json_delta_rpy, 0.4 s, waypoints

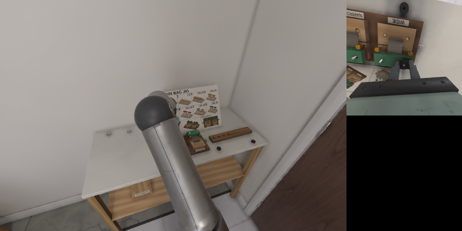R 597 -42 77, 1 0 -100, -23 97 0, 25. Base. Camera 16 123 677, 77 -25 -59, -31 -95 0

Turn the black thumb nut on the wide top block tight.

{"arm": {"position": {"x": -0.2, "y": 0.0, "z": 0.0}, "rotation": {"roll": 0.0, "pitch": 0.0, "yaw": -0.5}, "grip": 0.36}}
